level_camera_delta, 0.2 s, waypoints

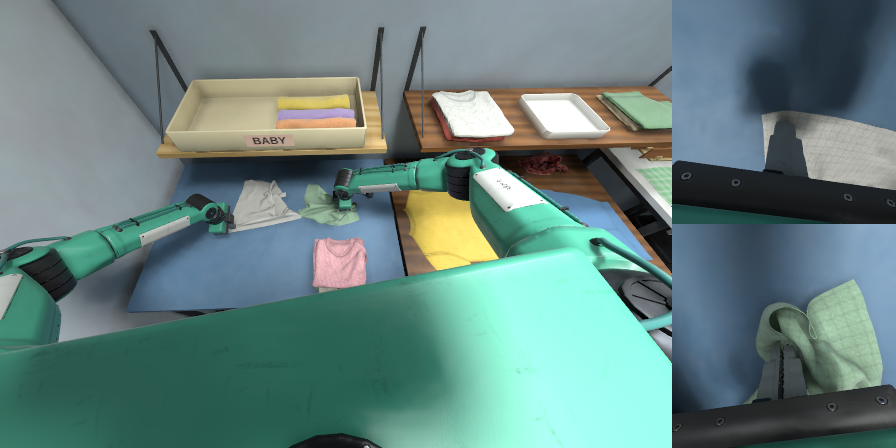R 34 789 551, 0 97 24, 3 24 -97, 2. L -420 792 446, 3 97 22, -4 -22 97, 0. Base. Camera 807, 0 87 50, 100 0 0

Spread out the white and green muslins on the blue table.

R503502500500500500498 L499502499500500500500 B500500500
